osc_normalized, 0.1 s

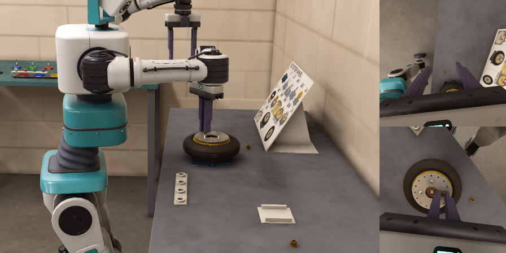R 419 51 949, 0 0 -100, -44 90 0, 12. L 390 336 1151, 0 0 -100, 100 6 0, 76. Base. Camera -3 -1583 1486, 21 93 -30, 98 -21 2

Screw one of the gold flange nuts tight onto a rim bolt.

[0.000, 0.000, 0.000, 0.002, -0.001, -0.347, 1.00, 0.000, 0.000, 0.000, 0.000, 0.000, 0.000, -0.18, 0.000, 0.000, 0.000]
